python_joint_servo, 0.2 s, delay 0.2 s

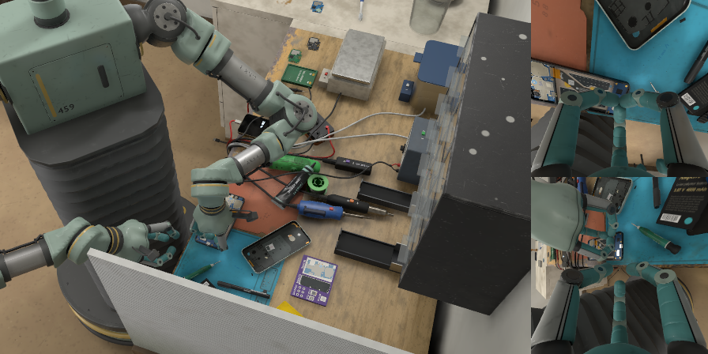R joints 66 34 -100 121 70 -38 -170, 351 51 87, -1 74 -67, 1 -67 -74, 23, tips 0 -20 147, 17 10 146, -17 10 147. L joints 47 39 -70 123 100 -122 -66, 367 161 31, 0 0 -100, 100 -7 0, 3, tips 0 9 132, 9 -4 133, -9 -5 133. Torso joints 376. Base. Camera 1015 -79 1259, -50 29 -82, 48 87 1
right.servo_j([1.149, 0.597, -1.746, 2.112, 1.219, -0.668, -2.965])
right.gripper.move(0.023)
right.move_thumb(0.000, -0.020, 0.147)
right.move_index(0.017, 0.010, 0.146)
right.move_middle(-0.017, 0.010, 0.147)
left.servo_j([0.826, 0.677, -1.228, 2.141, 1.743, -2.138, -1.159])
left.gripper.move(0.003)
left.move_thumb(0.000, 0.009, 0.132)
left.move_index(0.009, -0.004, 0.133)
left.move_middle(-0.009, -0.005, 0.133)
torso.move(0.376)
base.move(0.000, 0.000, 0.000)

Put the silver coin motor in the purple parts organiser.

right.move_thumb(0.000, -0.019, 0.146)
right.move_index(0.017, 0.010, 0.147)
right.move_middle(-0.016, 0.010, 0.147)
left.servo_j([0.859, 0.695, -1.201, 2.110, 1.791, -2.140, -1.203])
left.gripper.move(0.000)
left.move_thumb(0.000, 0.001, 0.125)
left.move_index(-0.003, 0.002, 0.123)
left.move_middle(0.005, 0.001, 0.123)
